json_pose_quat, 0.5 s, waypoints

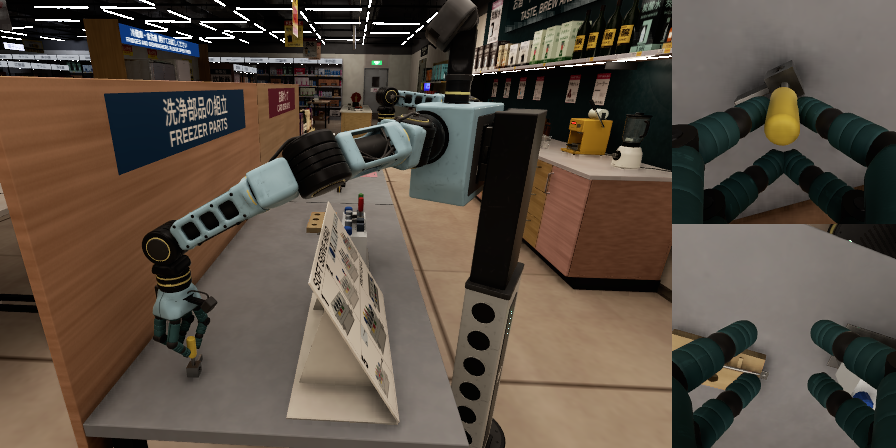R 381 -277 1121, 0 0 -100, -76 65 0, 30, tips 19 -23 131, 19 23 131, -19 23 131, -19 -23 131. L 347 645 885, 0 0 -100, -15 99 0, 10, tips 19 12 130, 19 -13 130, -19 -5 130, -19 5 130. Base. Camera -246 1009 1375, 51 -79 -34, -84 -55 2
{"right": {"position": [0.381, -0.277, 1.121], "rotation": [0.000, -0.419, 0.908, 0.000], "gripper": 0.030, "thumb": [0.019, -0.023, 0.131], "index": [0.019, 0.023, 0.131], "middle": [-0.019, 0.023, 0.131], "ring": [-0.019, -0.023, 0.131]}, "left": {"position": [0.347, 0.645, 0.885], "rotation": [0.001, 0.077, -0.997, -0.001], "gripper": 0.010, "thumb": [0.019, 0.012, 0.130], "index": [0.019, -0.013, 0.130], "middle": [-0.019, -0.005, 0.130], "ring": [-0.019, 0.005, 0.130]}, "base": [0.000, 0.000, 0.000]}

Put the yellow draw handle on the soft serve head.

{"right": {"position": [0.382, -0.276, 1.121], "index": [0.019, 0.024, 0.131], "middle": [-0.019, 0.022, 0.131]}, "left": {"position": [0.347, 0.628, 0.906], "rotation": [0.001, -0.001, -1.000, 0.006], "gripper": 0.000, "thumb": [0.019, -0.015, 0.113], "index": [0.019, 0.027, 0.100], "middle": [-0.019, 0.032, 0.099], "ring": [-0.019, -0.032, 0.098]}}
